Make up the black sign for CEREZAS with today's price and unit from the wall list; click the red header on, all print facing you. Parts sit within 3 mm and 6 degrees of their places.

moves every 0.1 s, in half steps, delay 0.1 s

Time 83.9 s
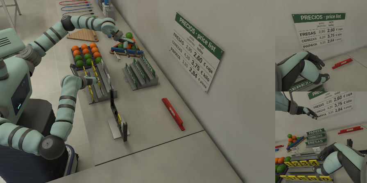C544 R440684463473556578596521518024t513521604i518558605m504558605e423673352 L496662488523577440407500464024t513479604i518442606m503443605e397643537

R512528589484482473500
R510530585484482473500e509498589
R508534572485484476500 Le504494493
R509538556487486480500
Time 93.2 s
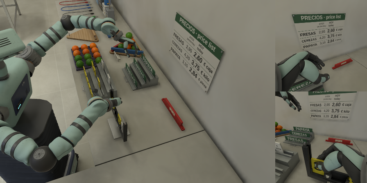C544 R474700431480574564596503527000t513531604i518543606m503545605e417676335 L496662487523577440407500464024t513479604i518442606m503443605e397642537

R496508500
hold
R498500499
hold
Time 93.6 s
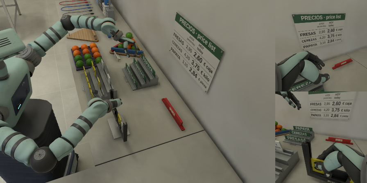C544 R473702431480574564596503527000t513531604i518543606m503545605e417676335 L496662487523577440407500464024t513479604i518442606m503443605e397642537

hold
Rt502511496i499492497m500497499
R498498499t501504499i500497499m500499500
R498496499t500499500i500501500m500501500
Rt500499500m500502500
R496496500t500499500i500503501m500503500
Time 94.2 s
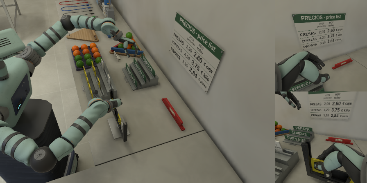C544 R474702431480574564596503527002t513529605i518543606m503545605e417676336 L496662487523577440407500464024t513479604i518442606m503443605e397642537

R496494500t500499500i500504501m500503500
R497490501t500495499i500509500m500506500
R498484499t500490500i500517500m500510500
R497466498t500492500i500516500
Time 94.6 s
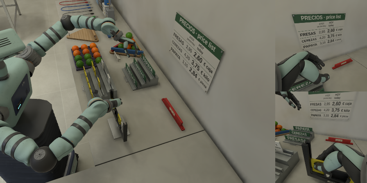C544 R473701431480574564596503527007t513527604i518545606m503548605e417676336 L496662487523577440407500464024t513479604i518442606m503443605e397642537

R497442498t500496500i500509499
R498418499498500499500t500501500
R497402501498498499500t500501500i500498499
R487406516498496499500
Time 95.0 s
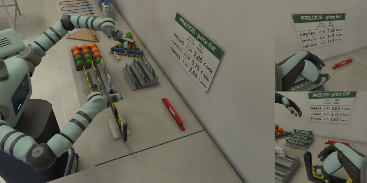C544 R474690431481575564596502526025t513520604i518559605m503557605e417670336 L496662487523577440407500464024t513479604i518442606m503443605e396642537

R476424534
R459452559499498497500
R446478577499498497500
R437500583498498499500
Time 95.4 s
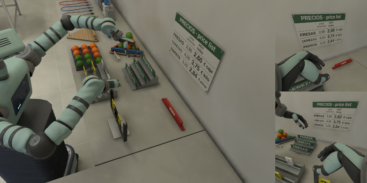C544 R467674441480576562596501529024t513521604i518558605m503557605e419659344 L496662487523577440407500464024t513479604i518442606m503443605e397642537

R434516584498496499500
R435528582e517512554
R437536579498498499500e516518556
R438542574498496499500
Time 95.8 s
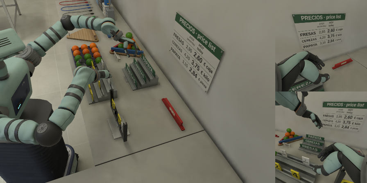C544 R454679459479577561595501530024t513521604i518557605m503557605e423659356 L495662487523577440407500464024t513479604i518442606m503443605e397642537

R437546571
R438550570499498497500
R439554568499496497500
R441554566
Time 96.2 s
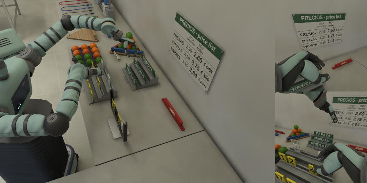C544 R442688474479578560595501532024t513521604i518557605m503557605e424662366 L496662487523577440407500464024t513479604i518442606m503443605e397642537

R442556565498498499500
R446552558498498499500
R451544550
R463530538501498498500
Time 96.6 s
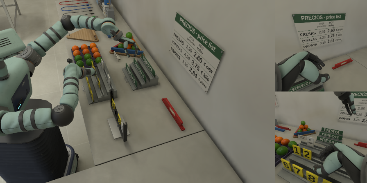C544 R429702490478578558594501534024t513521604i518557605m503557605e424668383 L496662487523577440407500464024t513479604i518442606m503443605e397642537

R475518524
R486506510
hold
hold
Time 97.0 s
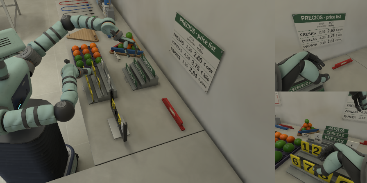C544 R424706495478578558594500535024t513521604i518557605m503557605e423670387 L496662487523577440407500464024t513479604i518442606m503443605e397642537

hold
hold
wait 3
R493508510t500505500i500495500m500495500
R489518524499498502500
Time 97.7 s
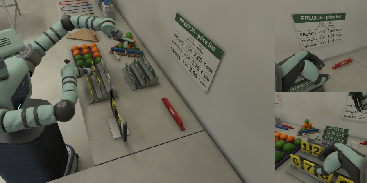C544 R424707496478578558594500535023t513521604i518557605m503557605e423671388 L496662487523577440407500464024t513479604i518442606m503443605e397642537

R489524528m500495500
R487526527t500504500i500495500m500495500
R487522520t500504500i500495500m500495500e491506525
R491516513t500504500i500495500m500495500e493496519
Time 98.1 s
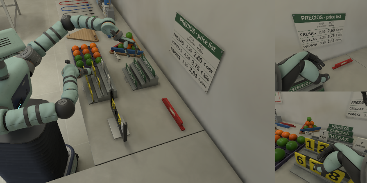C544 R422713502477579557593501536011t513527604i518551605m503550605e421673395 L496662487523577440407500464024t513479604i518442606m503443605e397642537

R494510506t500504500i500495500m500494500
R497504501t500504500i500495500m500494500
R498500499t500504500i500495500m500495500
Rt500502499i500498499m501499499
